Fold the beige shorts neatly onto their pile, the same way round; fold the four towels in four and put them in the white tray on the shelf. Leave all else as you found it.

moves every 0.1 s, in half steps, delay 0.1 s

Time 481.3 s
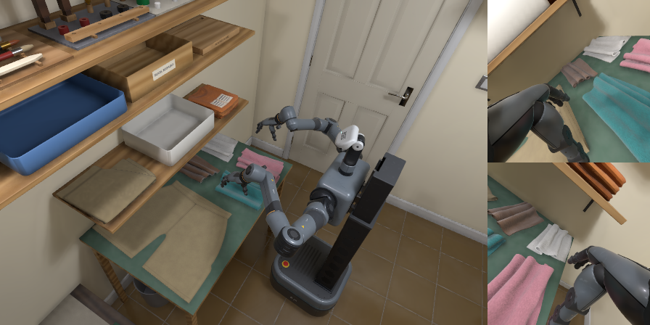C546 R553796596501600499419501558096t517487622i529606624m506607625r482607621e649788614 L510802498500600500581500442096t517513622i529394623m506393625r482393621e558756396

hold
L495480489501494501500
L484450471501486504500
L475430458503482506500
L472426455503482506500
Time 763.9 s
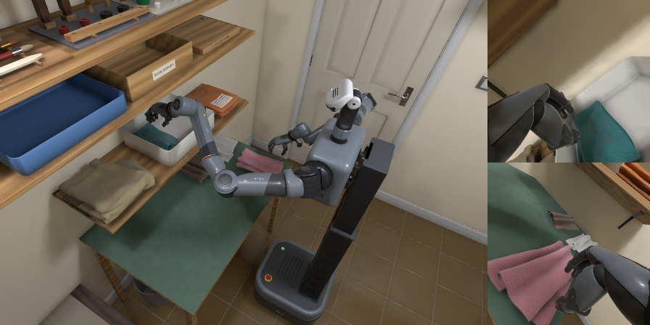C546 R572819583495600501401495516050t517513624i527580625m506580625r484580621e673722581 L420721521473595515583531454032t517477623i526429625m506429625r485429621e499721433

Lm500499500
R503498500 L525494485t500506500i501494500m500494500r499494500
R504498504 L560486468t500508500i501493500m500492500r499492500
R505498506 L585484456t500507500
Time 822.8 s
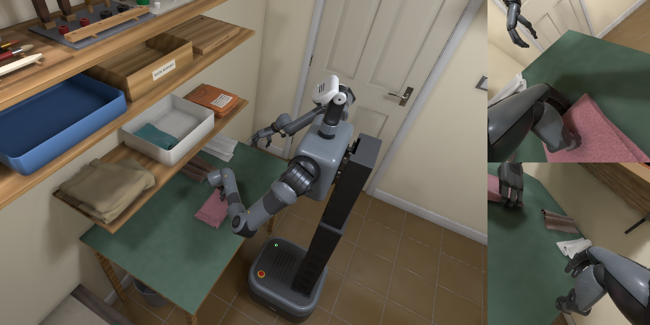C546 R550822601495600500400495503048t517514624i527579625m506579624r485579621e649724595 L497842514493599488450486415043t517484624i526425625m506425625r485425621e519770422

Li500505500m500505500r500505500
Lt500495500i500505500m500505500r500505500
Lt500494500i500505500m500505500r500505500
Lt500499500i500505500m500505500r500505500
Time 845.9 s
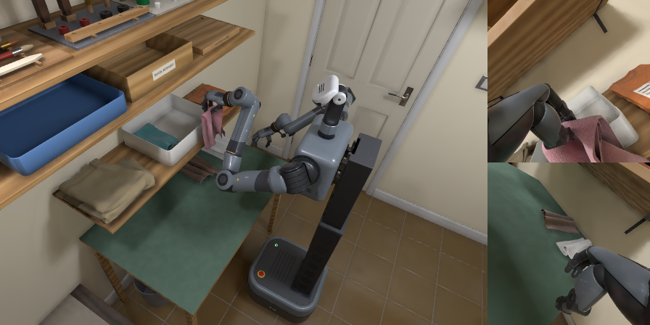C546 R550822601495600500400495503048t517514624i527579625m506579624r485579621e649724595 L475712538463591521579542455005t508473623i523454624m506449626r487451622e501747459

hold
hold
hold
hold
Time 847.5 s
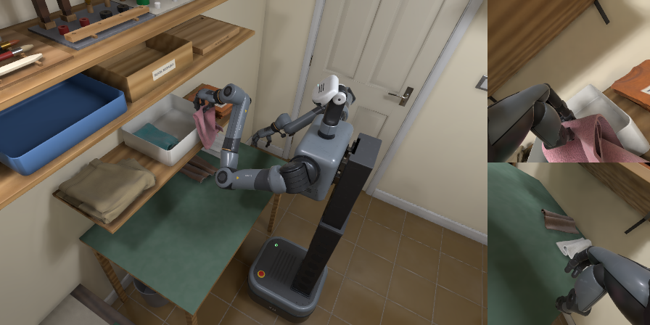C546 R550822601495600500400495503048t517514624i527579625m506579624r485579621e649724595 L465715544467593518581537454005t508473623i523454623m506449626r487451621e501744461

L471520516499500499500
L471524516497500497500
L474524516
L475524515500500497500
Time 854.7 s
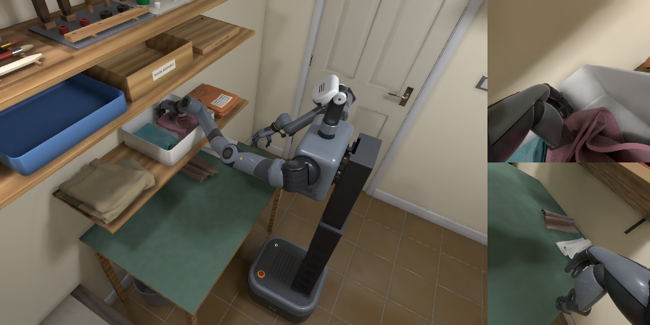C546 R550822601495600500400495503048t517514624i527579625m506579624r485579621e649724595 L417751571467593519581537454033t517478623i526428625m506429625r485429621e504730479

L507442496
L512444492t500499500
L516444485
L519448479
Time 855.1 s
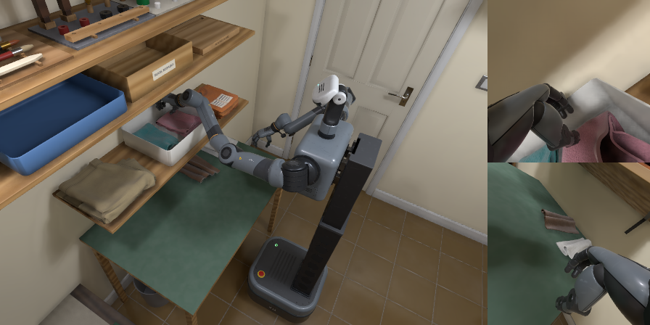C546 R550822601495600500400495503048t517514624i527579625m506579624r485579621e649724595 L418740570466592518581539455034t516479624i526428625m506429625r485429621e503728478

L523454475499500499500
L528460471
L529464470499500496500e487508474
L529468467497500494500e485504473
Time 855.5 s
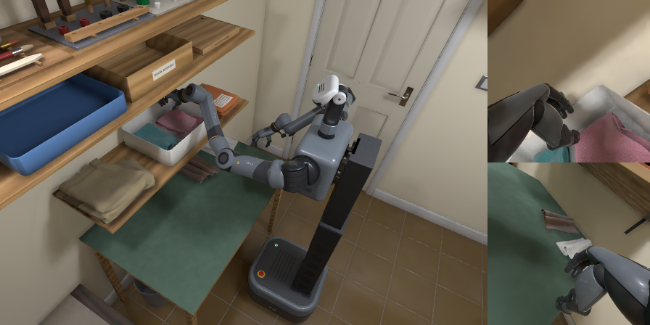C546 R550822601495600500400495503048t517514624i527579625m506579624r485579621e649724595 L424730564467592518581538455033t516478624i526429625m506429625r485429621e500730473

L532474464496502493500e488508476
L534476463496502493500
L535482459496500493500
L534486460496500496500
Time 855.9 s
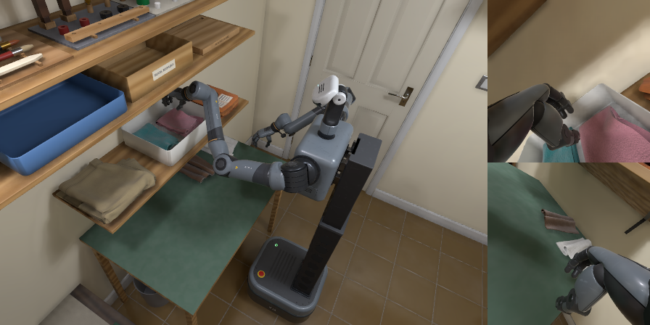C546 R550822601495600500400495503048t517514624i527579625m506579624r485579621e649724595 L431724557471594517582533454033t516478624i526429625m506429625r485429621e498732467

L522492474497500497500
hold
hold
L499502501499500499500
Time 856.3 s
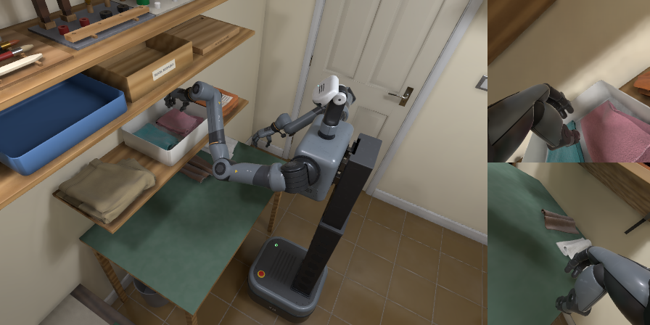C546 R550821601495600500400495503048t517514624i527579625m506579624r485579621e649724595 L435723552472595515583532453033t516478624i526429625m506429625r485429621e497735464

L501502499497500497500
L502512490493500490500
L501522483491500481500
L498528480488500478500
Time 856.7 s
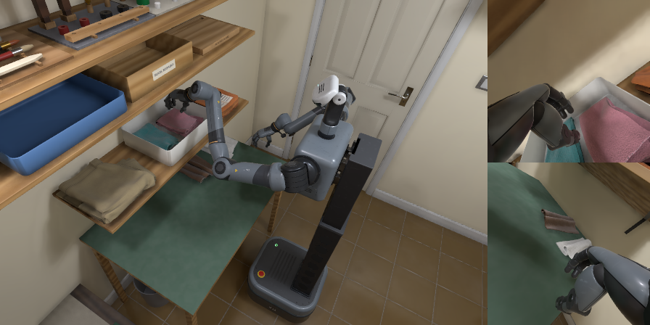C546 R550822601495600500400495503048t517514624i527579625m506579624r485579621e649724595 L435725551478597512584525453033t516478624i526429625m506429625r485429621e497734464

L498528480487500477500
L501528480487500477500
L501528480487500477500
L499528479487500477500
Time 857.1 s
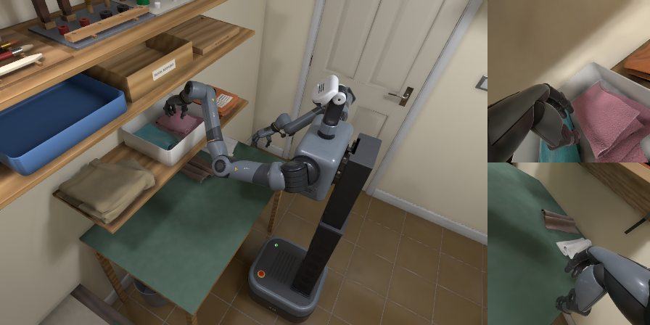C546 R550822601495600500400495503048t517514624i527579625m506579624r485579621e649724595 L436731546495600503587506451033t516478624i526429625m506429625r485429621e497732466

L499528479487500477500
L499530479487500477500
L501528480487500480500
L500516489492500488500
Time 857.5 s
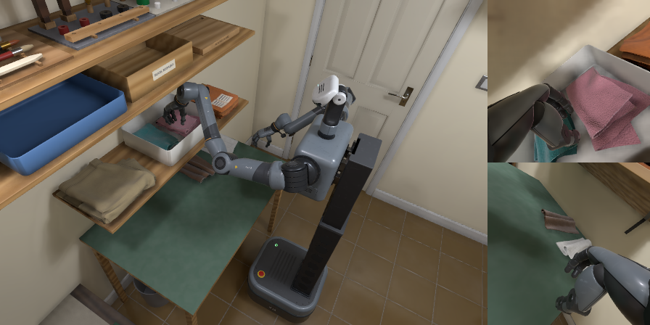C546 R550822601495600500400495503048t517514624i527579625m506579624r485579621e649724595 L436738541512599493586486451033t516478624i526429625m506429625r485429621e497729467

hold
hold
hold
Lt501499500
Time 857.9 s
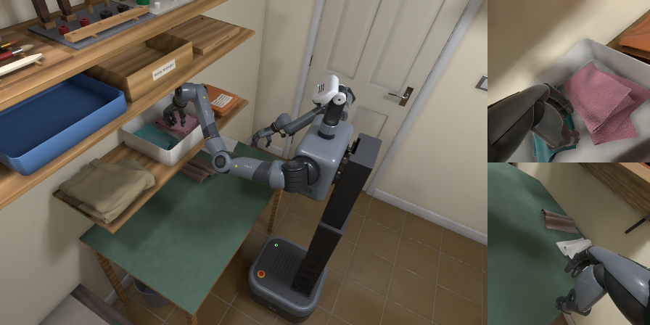C546 R550822601495600500400495503048t517514624i527579625m506579624r485579621e649724595 L437739540515598491586482452033t516478624i526429625m506429625r485429621e497728468

Lt515494500i501489501m500495501r500499500
Lt541474492i503470498m500478504r499487502
Lt551455477i505447486m500444496r496461499
Lt538440462i506442473m500429480r495443488
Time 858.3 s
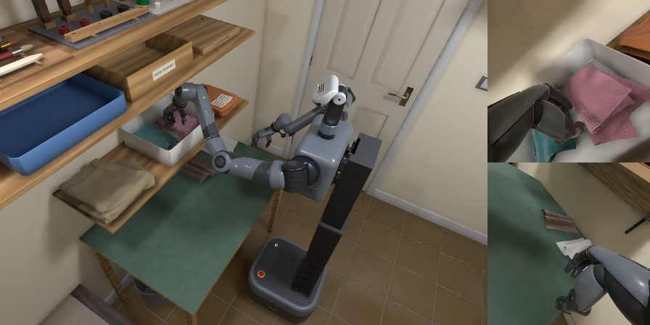C546 R550822601495600500400495503048t517514624i527579625m506579624r485579621e649724595 L436739540515598491586482452037t544466622i528410625m506416628r485422622e497728468

Lt502439457i504461478m500444474r494444476
Lt489460471i502484488r496464477
Lt488482487i501495495m500494494r499490492
Lt497500500i499509508m500508507r500500501
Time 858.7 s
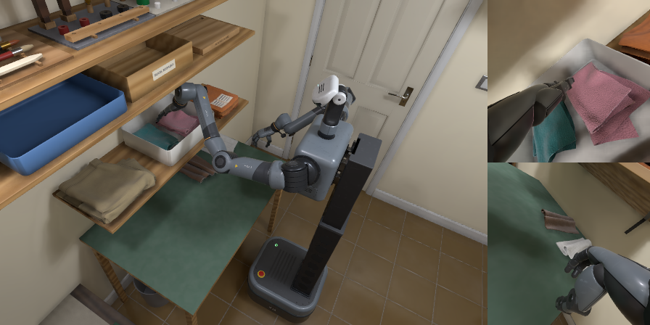C546 R550822601495600500400495503048t517514624i527579625m506579624r485579621e649724595 L437739540515598491586482452028t563401577i533362602m506350604r479360601e497728468

Lt497512508i496536523m500541521r502524515
Lt489526512i493570527m500587506r507571512
Lt477538509i492580514m500592470r508594477
Lt466546497m500563451r506573452
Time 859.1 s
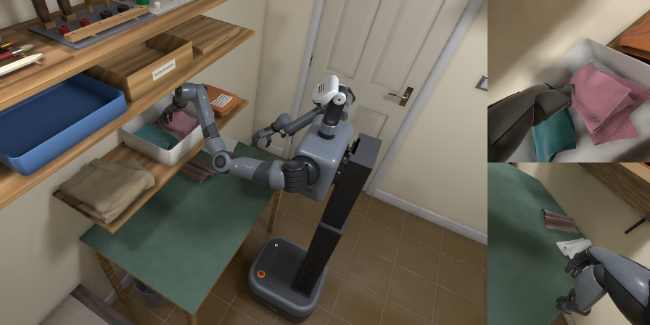C546 R550822601495600500400495503048t517514624i527579625m506579624r485579621e649724595 L437739540515598491586482452000t556415586i528408627m506415623r483407620e497728468

Lt474532495r502531453
Lt484519494
Lt491507495i500496501m500501496r500500493
L500500500501502499500t492505495i501491503
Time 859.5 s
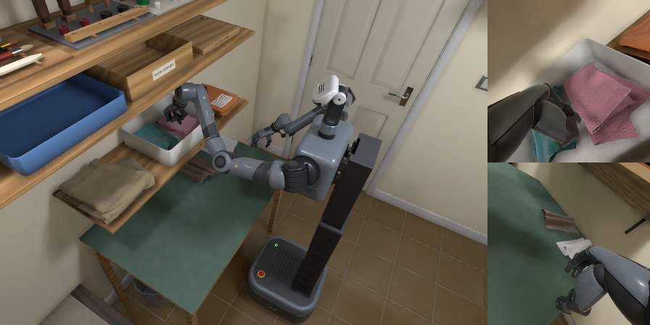C546 R550822601495600500400495503048t517514624i527579625m506579624r485579621e649724595 L437739540515598491586482452000t535451587i523461620m506456576r487460569e497728468

L503498500504512502500t493505495
L504496502505524506500t493506495i501486507
L506496503507530507500t494505494i501488506
L507494504508532506500t494506495i501487506
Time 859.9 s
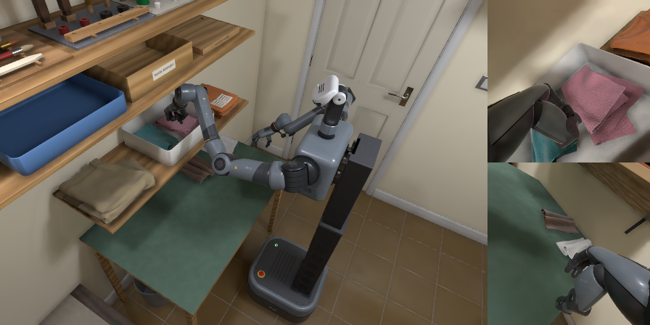C546 R550822601495600500400495503048t517514624i527579625m506579624r485579621e649724595 L437738541512599492580486441000t535452586i522466618m506456575r487460567e497730466

L510496505507532504500t494505495i501489505
L510498505507532504500t494506495i501483508
L510500505508532506500t495506495
L510498505508532506500t495507495
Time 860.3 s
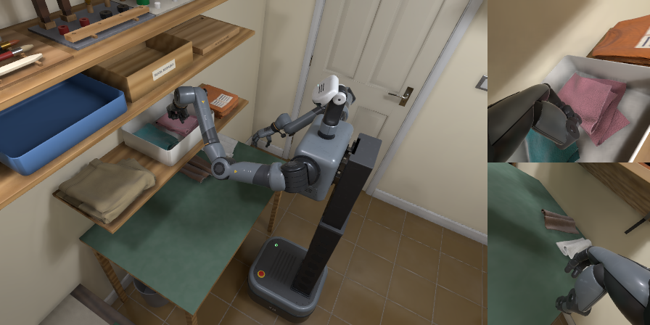C546 R550822601495600500400495503048t517514624i527579625m506579624r485579621e649724595 L439738542506600495564493423000t535454586i522466618m506456575r487460567e496732463

L510498505508530506500
L511500506508530506500i501484507
L511500506508532506500t495506495
L511498506507532504500t496506495i501483507
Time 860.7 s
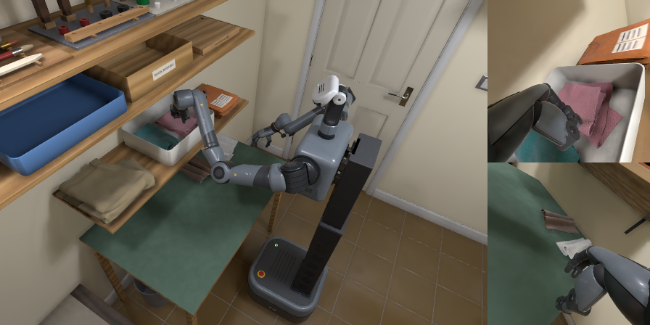C546 R550822601495600500400495503048t517514624i527579625m506579624r485579621e649724595 L441738544501600501544501410000t535455585i523464619m506456575r487460567e496735461

L511500506507532502500t496506495
L511502506508532500500
L512504507508532500500
L514504506507532499500t498501498i500498501
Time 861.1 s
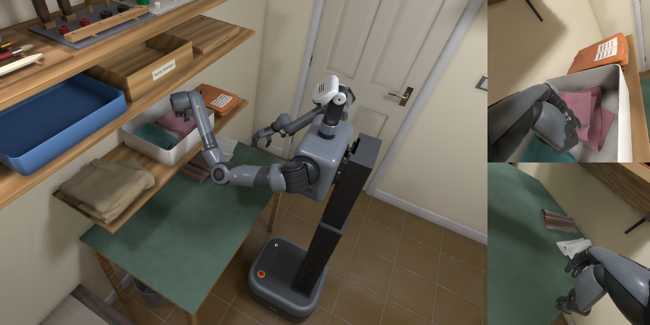C546 R550822601495600500400495503048t517514624i527579625m506579624r485579621e649724595 L443738545499600507521507403000t532459581i524449625m506456575r487460567e496736460

L515504508507532499500t498500498i500501500
L515506508507532499500t497500498i500502499
L515508508507532499500t497499498i500502499
L515510508507532499500i500501500
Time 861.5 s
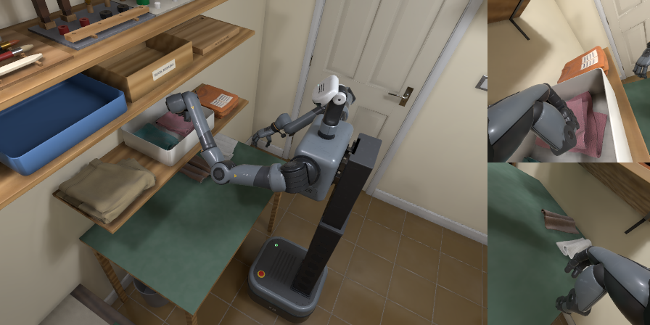C546 R550822601495600500400495503048t517514624i527579625m506579624r485579621e649724595 L447739547502599512497512401000t529459582i524451624m506456575r487460567e496735461

L517510509508532500500t498499499
L520512509508532500500i500498501
L521516508507530499500t497498499i500501500
L522524506504530499500
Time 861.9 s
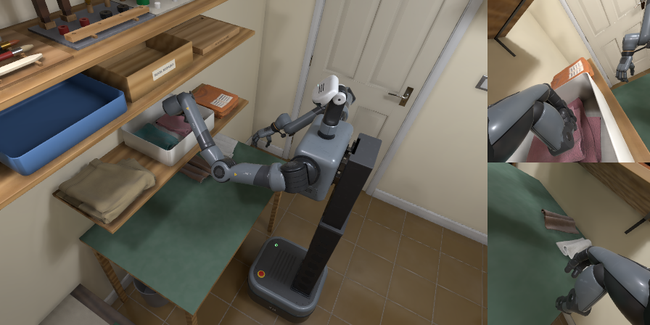C546 R550822601495600500400495503048t517514624i527579625m506579624r485579621e649724595 L451742549506598517474518405000t527458581i524451625m506456575r487460567e496734462

L525542506504528499500
L528554507504526499500t499499499
L518540502501516499500
L507512502t499499500
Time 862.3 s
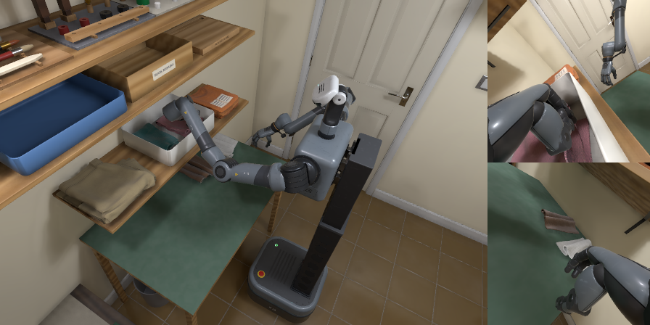C546 R550822601495600500400495503048t517514624i527579625m506579624r485579621e649724595 L456751551510598519456521413000t524457581i524453624m506456575r487460567e498736464

hold
hold
L499500499
L499504499i500501500
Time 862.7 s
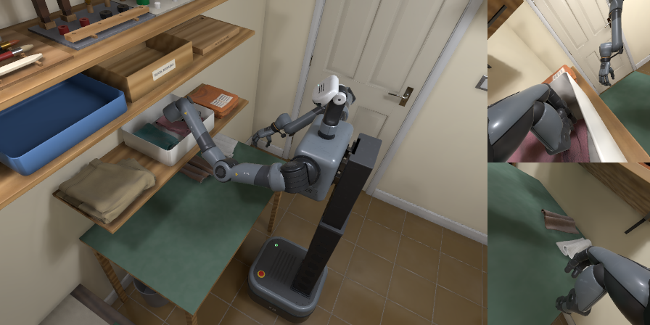C546 R550822601495600500400495503048t517514624i527579625m506579624r485579621e649724595 L457751551510598518455521413000t524456581i524452624m506456575r487460567e498736465

L499510499
L501512499
L501512499
L501512499
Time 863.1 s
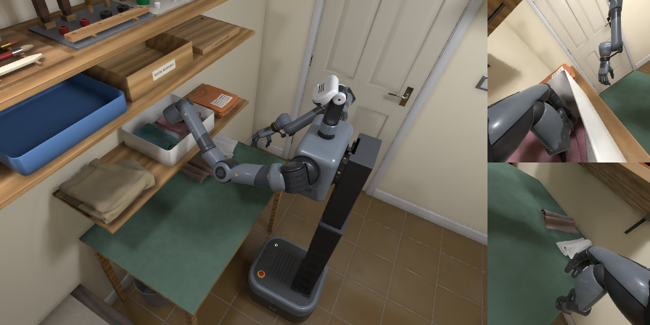C546 R550822601495600500400495503048t517514624i527579625m506579624r485579621e649724595 L456753551510598518455521413000t524456581i523453624m506456575r487460567e498737464

L500512500501502501500
L500510500
L500504500500500500500
hold
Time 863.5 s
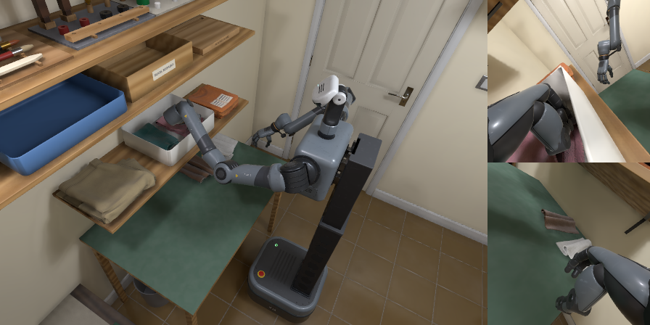C546 R550822601495600500400495503048t517514624i527579625m506579624r485579621e649724595 L456756551510598519455521413000t524456581i523453624m506456575r487460567e499738464

hold
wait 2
L501502499
L500504497
L499504499
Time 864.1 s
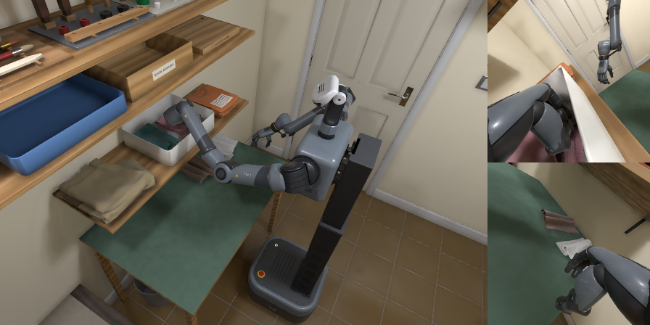C546 R550822601495600500400495503048t517514624i527579625m506579624r485579621e649724595 L457756551510598518455521413000t524456581i523453624m506456575r487460567e499738464

hold
L500502500
L500504500
hold
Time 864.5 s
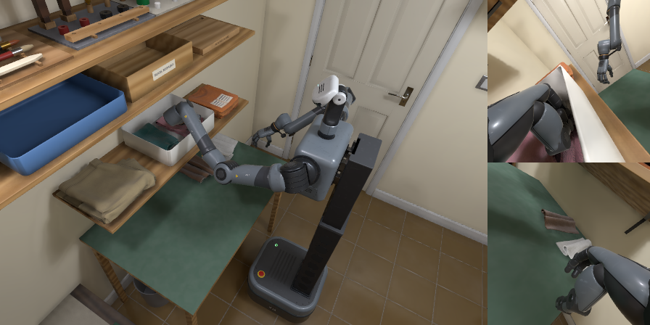C546 R550822601495600500400495503048t517514624i527579625m506579624r485579621e649724595 L456756551510598519455521413000t524456581i523453624m506456575r487460567e499738464

hold
hold
L501502504
L504502510
L507502516
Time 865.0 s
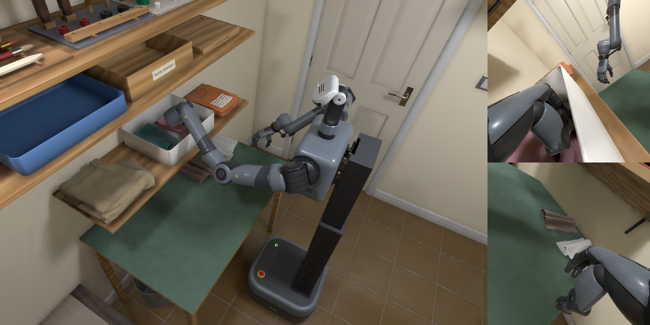C546 R550822601495600500400495503048t517514624i527579625m506579624r485579621e649724595 L456757551510598519455521413000t523456581i523453624m506456575r487460567e499738464

L508504517
L508504517
L507504516
L505504517
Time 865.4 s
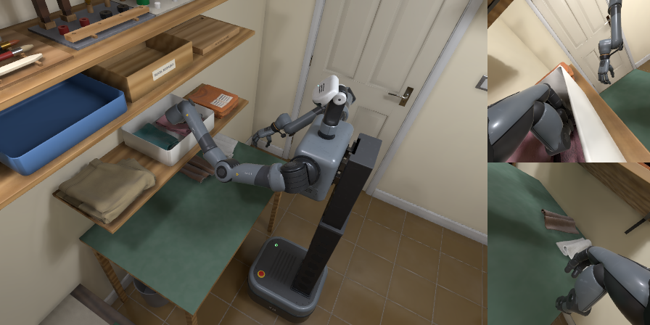C546 R550822601495600500400495503048t517514624i527579625m506579624r485579621e649724595 L458757554510598518455521413000t523457581i523454624m506456575r487460567e499737466

L505504517i500499500
L508506517
L508506517
L506506519i500498501
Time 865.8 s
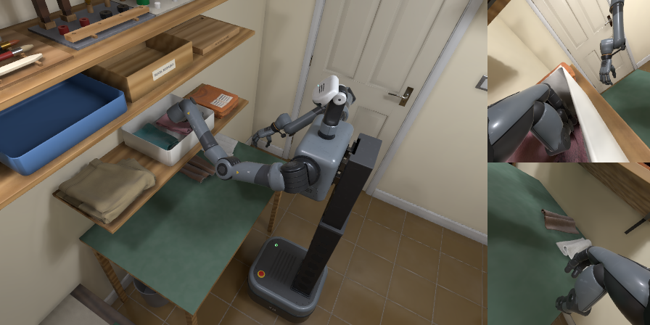C546 R550822601495600500400495503048t517514624i527579625m506579624r485579621e649724595 L459757558510598518455521413000t523457581i523454623m506456575r487460567e500736468

L506506519i500497501
L506506519
L505506517
L504506513
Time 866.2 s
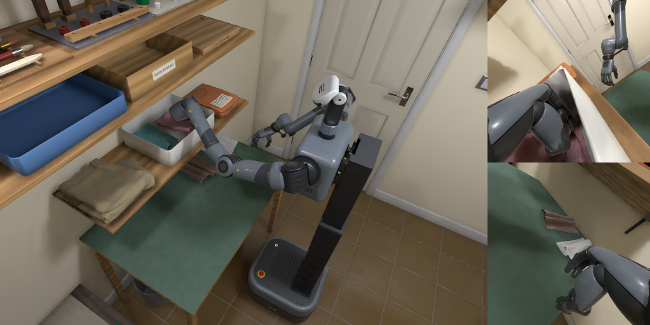C546 R550821601495600500400495503048t517514624i527579625m506579624r485579621e649724595 L461757561510598518455521413000t523457581i523454623m506456575r487460567e501735471

hold
Li500497501
L500506500
hold
L499500501i500497501
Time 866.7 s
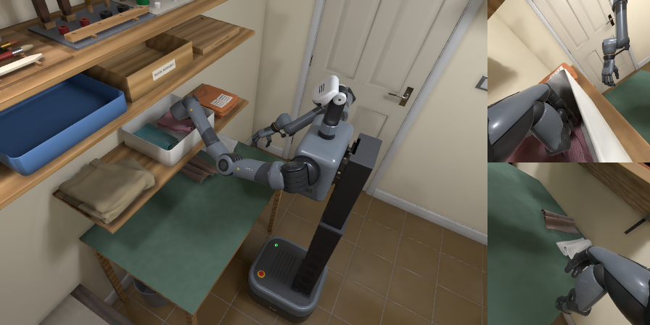C546 R550821601495600500400495503048t517514624i527579625m506579624r485579621e649724595 L461757563510598519455521413000t523457581i523453624m506456575r487460567e501734472

L496482498
L489460494
L485448492i500499500
L485450490i500501500
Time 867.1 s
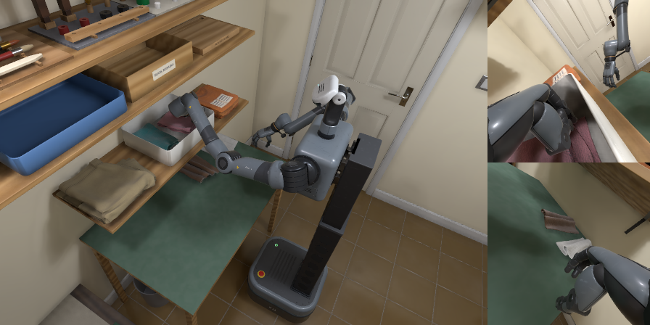C546 R550822601495600500400495503048t517514624i527579625m506579624r485579621e649724595 L460751562510598518455521413000t523456581i524452624m506456575r487460567e500732472

L485462490497490500500
L483474491493476501500
L483480491490468501500i500501500
L485482490490466501500
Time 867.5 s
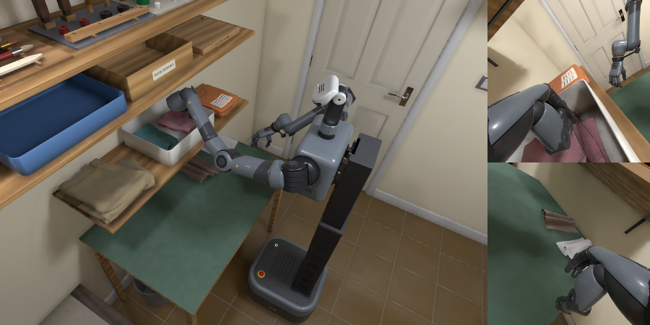C546 R550822601495600500400495503048t517514624i527579625m506579624r485579621e649724595 L456744560507598516465518408000t524456581i524452624m506456575r487460567e499728471

L483484488493466501500
L482486489493468501500
L481488488490468501500
L481490488490468501500
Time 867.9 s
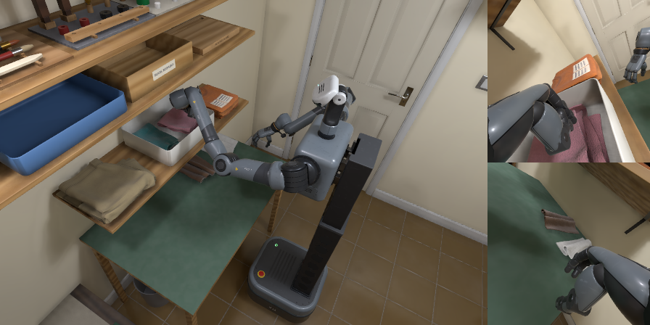C546 R550822601495600500400495503048t517514624i527579625m506579624r485579621e649724595 L452741558504599511489511401000t523456581i524453624m506456575r487460567e498731468

L481490488491466503500
L479492487491466503500
L479494487490468501500
L478496485490468501500
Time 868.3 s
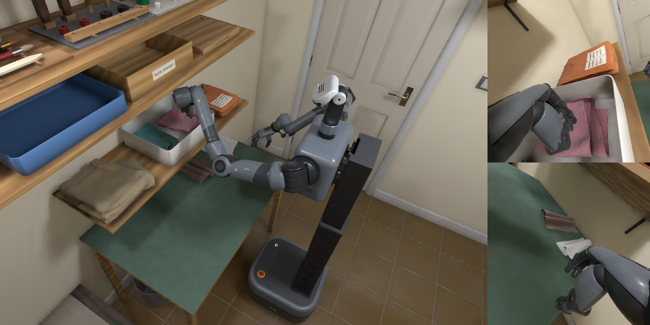C546 R550822601495600500400495503048t517514624i527579625m506579624r485579621e649724595 L448739554501600504514504401000t523456581i524453624m506456575r487460567e497732467

L483498491493476501500
hold
hold
hold
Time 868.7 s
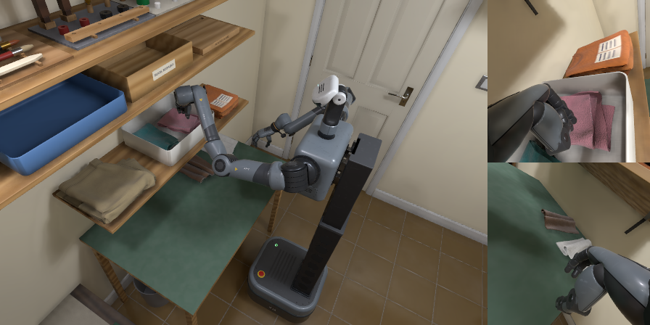C546 R550822601495600500400495503048t517514624i527579625m506579624r485579621e649724595 L445739553500600500527500404000t523456581i524453624m506456575r487460567e497731466

hold
Li500499500
Lt500499509i501488503m500500506r500501502
Lt497512532i503468505m500494525r500500518
Lt495538543i504456503m500469544r499484543
Lt494555531i504457499m500444542r497453552
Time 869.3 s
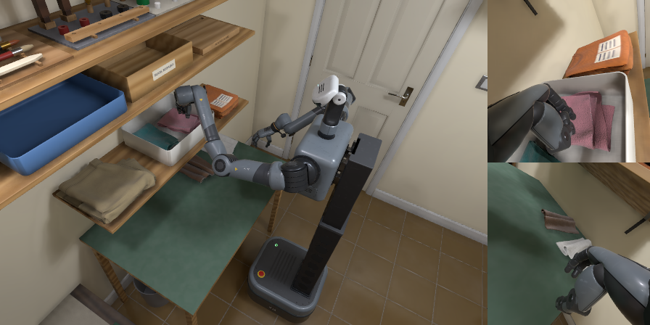C546 R550822601495600500400495503048t517514624i527579625m506579624r485579621e649724595 L445739553500600500527500404000t522459600i525435628m506455591r487462577e497731466

Lt496546512i503468495m500448524r495440536
Li502482495m500464506r496452513
Lt499509498m500484499
Lr499487498
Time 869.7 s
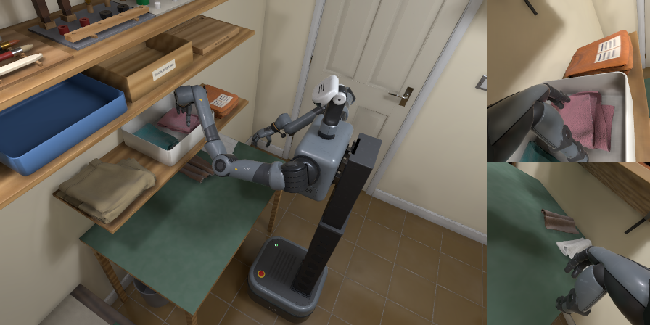C546 R550822601495600500400495503048t517514624i527579625m506579624r485579621e649724595 L445739553500600500527500404096t517510623i529397625m506398625r483402623e497731466

hold
L500498503500494500500t500490501i500503500m500506500r500503499
L500498514501482501500t500484501i499509500m500513500r501510499
L502500523504474502500t500484501i499510499r501511499
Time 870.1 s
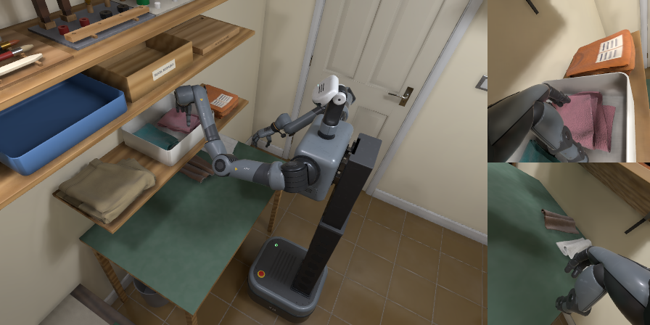C546 R550822601495600500400495503048t517514624i527579625m506579624r485579621e649724595 L445738553500600500530500405092t517507623i528401626m506396624r482398622e497731467

L501500524504472502500t500487500m500512500r501511500
L499502523501472501500t500493500i499506499m500512500r501512500
L499500523503470503500t500492500i499510500m500512500r501512500
L501500521503470503500t500494500i499506500m500505500r500505500
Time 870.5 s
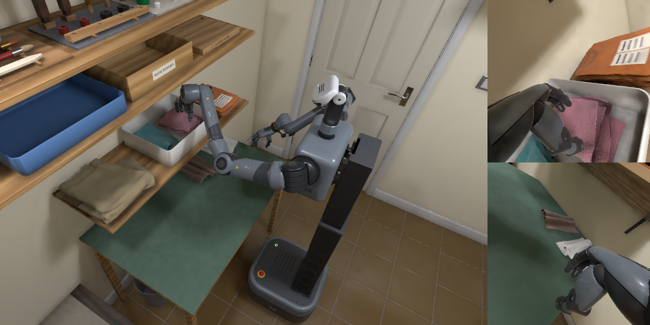C546 R550822601495600500400495503048t517514624i527579625m506579624r485579621e649724595 L445738559499600502549502413063t517492623i527411625m506413624r484413621e499732469

L501500518503472503500i500505500m500505500r500505500
L501500518504472502500i500501500m500501500e501494510
L499502520503472500500t500491500i500506500m500503500e500488506
L497502517501472501500t500499500i500502500m500501500e501486507
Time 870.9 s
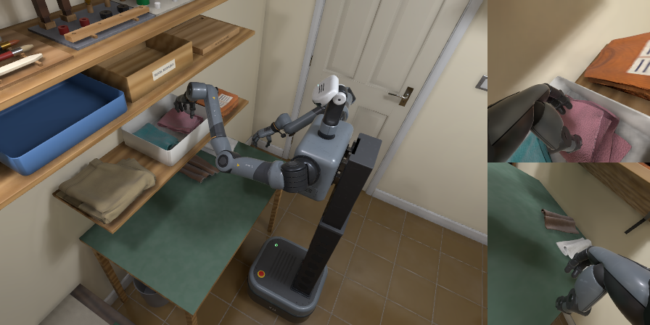C546 R550822601495600500400495503048t517514624i527579625m506579624r485579621e649724595 L445739563497600504567505426052t517487623i527418625m506418624r484419621e500732472

L498504518501472501500t500492500i500506500m500504500e504486510
L499508517501472501500t500504500i500499500m500501500e501484510
L499510517501472501500i500499500e501482510
L498514516501472501500e501480513
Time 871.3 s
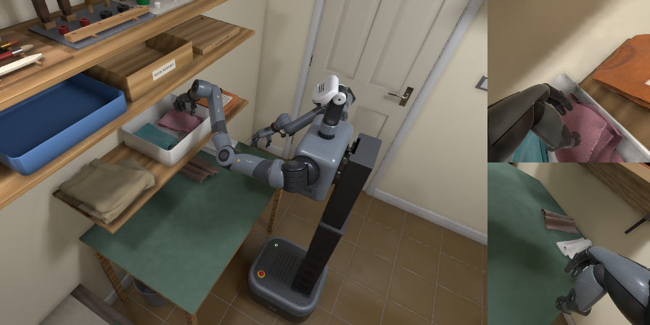C546 R550822601495600500400495503048t517514624i527579625m506579624r485579621e649724595 L444740567495600503581506442045t517483624i526421625m506421624r484419621e500728474

L497516517501472501500e506482519
L497518514501472501500
L497518514501472501500
L500514511500478503500
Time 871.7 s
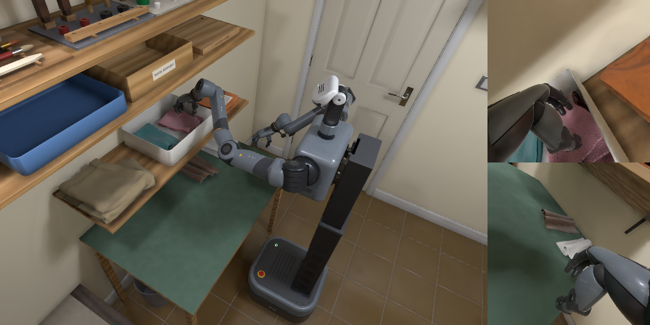C546 R550822601495600500400495503048t517514624i527579625m506579624r485579621e649724595 L443743570494600503591507460050t517486623i527420625m506420624r484420621e502725478

L500508506499490501500
hold
hold
hold
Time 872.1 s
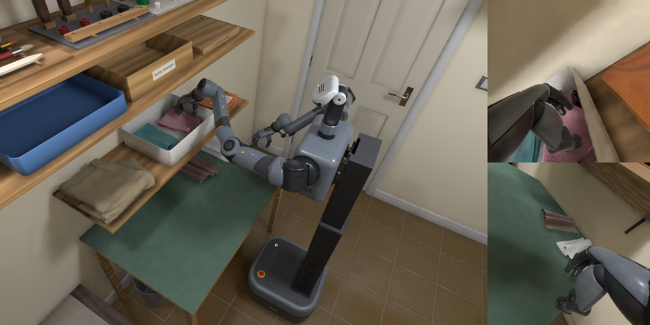C546 R550822601495600500400495503048t517514624i527579625m506579624r485579621e649724595 L443745571493600502594507467050t517486623i527420625m506420624r484420621e504723481

L501510499
L503520500
L501524499
L501526499501500499500
